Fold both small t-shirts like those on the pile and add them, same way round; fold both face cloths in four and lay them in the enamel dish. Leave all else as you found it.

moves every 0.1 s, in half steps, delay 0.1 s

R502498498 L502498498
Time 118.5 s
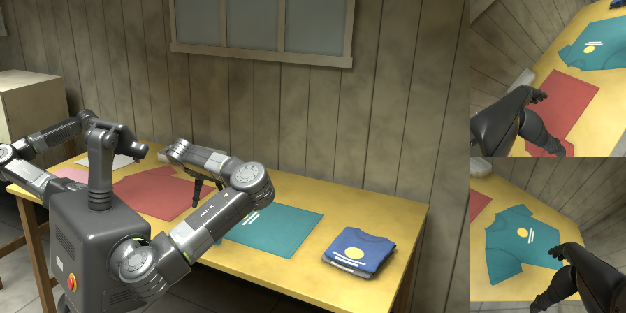C523 R477676572500600500577500563096t515488623i521606624m504606625r487607622l472604602e512627497 L389674638500600500423500437096t515512623i521394624m504394625r487393622l472396602e308646581

R500494498 L500492498
R499482496e494486499 L499482496e498480496
R498466496e492472497 L499466496502500500500e493460495
R499452496502500500500e489458493 L499454496e491446495
R499446496e487452492 L499444496e494446501
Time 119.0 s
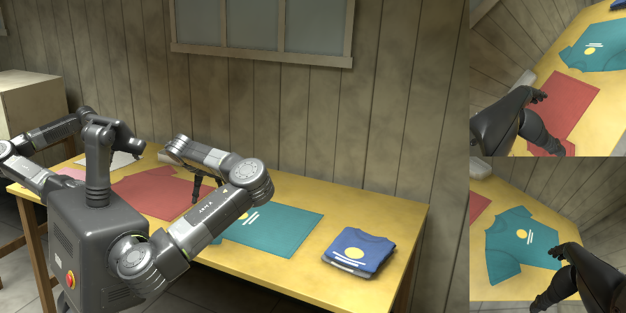C523 R477670572500600500577500563096t515488623i521606624m504606625r487607622l472604602e511622496 L389668637501600501423501437096t515512623i521394624m504394625r487393622l472396602e307640580

R499446496e487452492 L499444496e496450502
R502450498e487456494 L502448498e496454502
R502458500e489460495 L502458500e496458502
R502460500e490462497 L502460500e496460502
R502462500e490462497 L502460500e496462502
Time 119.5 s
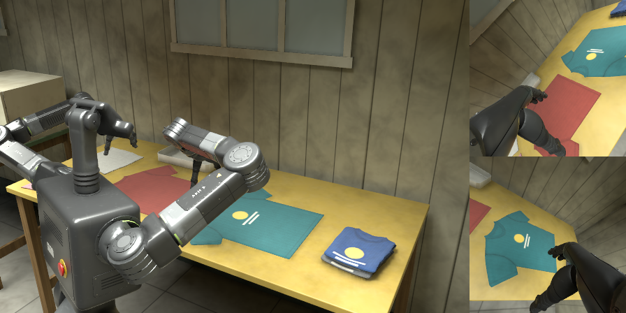C523 R477658572500600501577500563096t515488623i521606624m504606625r487607622l472604602e508611493 L389656637500600501423501437096t515512623i521394624m504394625r487393622l472396602e307628581

R502462498e492462497 L502460500e496462502
R502462498e492462497 L502460498e496460502
R502460498e492460497 L502458498e496458502
R504460499e492458499 L504458499e496456502
R504458499e492456499 L504458499e498452502
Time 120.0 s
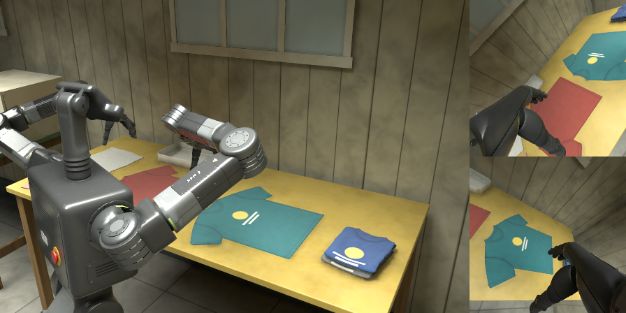C523 R477648572500600501577499563096t515488623i521606624m504606625r487607622l472604602e506601492 L389646637500600501423501437096t515512623i521394624m504394625r487393622l472396602e306617582

R502456500e492456499 L502454500e498450502
R502456500e494456499 L502456500e498450500
R502464500e494460501 L502464500e498450498
R502478498e496474502 L504476498498500500500e498460498
R504492498 Le500478498
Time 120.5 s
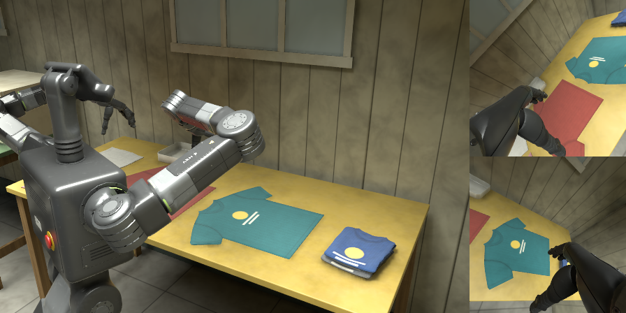C523 R477639572500600501577500563096t515488623i521606624m504606625r487607622l472604602e505591491 L389637638500600500423500437096t515512623i521394624m504394625r487393622l472396602e306605582

hold
L502498500
hold
R500496498
hold
B500502501
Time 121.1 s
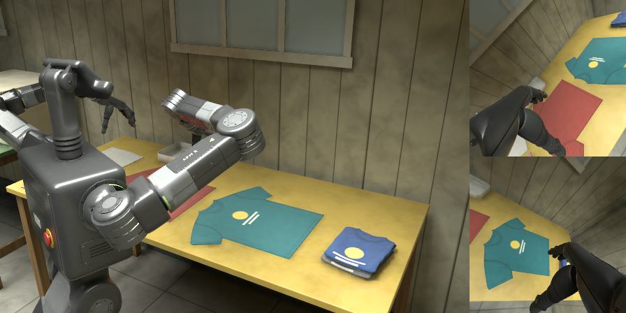C523 R477639572500600501577500563096t515488623i521606624m504606625r487607622l472604602e506591491 L389636638500600500423500437096t515512623i521394624m504394625r487393622l472396602e306604582

B499508505
B498516511
R496498502498500500500 B497525516
B496532521
B495538524
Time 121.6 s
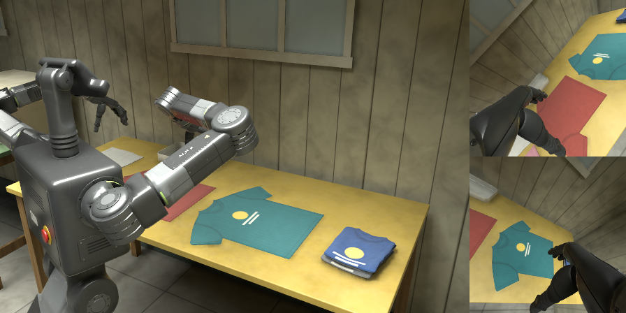C523 R467639582499600500574500567096t515488623i521606624m504606625r487607622l472604602e498591503 L375636644500600500426500433096t515512623i521394624m504394625r487393622l472396602e294604585

B494544528
B493549532
B492552534
B492555535
B492556536
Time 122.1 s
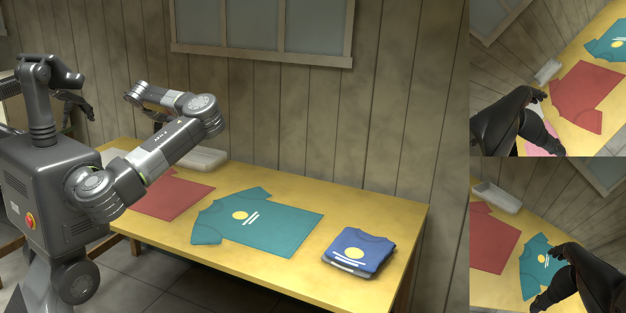C523 R434639607500600500566500575096t515488623i521606624m504606625r487607622l472604602e475591532 L336637657500600500434500425096t515512623i521394624m504394625r487393622l472396602e263604588

B492555536
B492554535
B493551533
B494547530
B494542528
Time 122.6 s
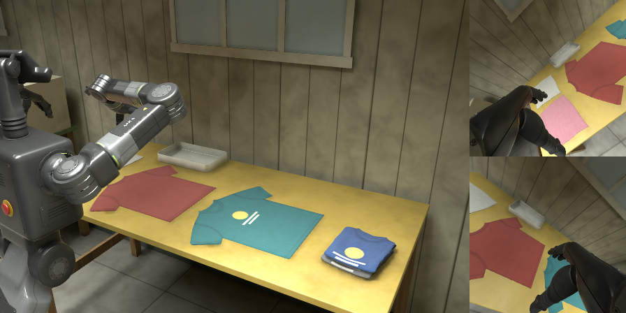C523 R396639629500600500555500583096t515488623i521606624m504606625r487607622l472604602e447591560 L293637666501600500445500417096t515512623i521394624m504394625r487393622l472396602e230604588

B495536524
B496530520
B497523514
B498515509
B500507504
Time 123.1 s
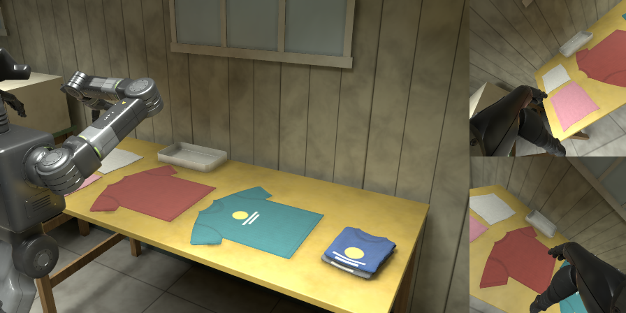C523 R376639638500600500550500587096t515488623i521606624m504606625r487607622l472604602e432591572 L270637668501600500450500413096t515512623i521394624m504394625r487393622l472396602e212604586

hold
hold
hold
hold
hold
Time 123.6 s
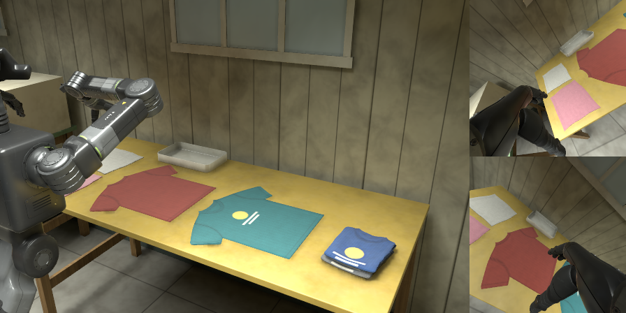C523 R376639638500600500550500587096t515488623i521606624m504606625r487607622l472604602e431591573 L271636668500600500451500413096t515512623i521394624m504394625r487393622l472396602e212604586

hold
hold
hold
hold
hold
